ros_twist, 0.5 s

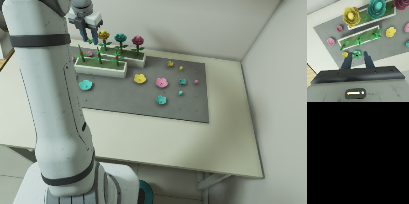R 608 134 212, 0 -1 -100, -24 -97 1, 35. Base. Camera 13 -130 738, 54 -2 -84, 9 -99 8

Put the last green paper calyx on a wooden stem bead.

twist: {linear: {x: 0.032, y: 0.103, z: -0.048}, angular: {x: 0.00, y: 0.00, z: -0.07}}
gripper: {position: 0.033}
cmd_vel: {linear: {x: 0.000, y: 0.000}, angular: {z: 0.000}}
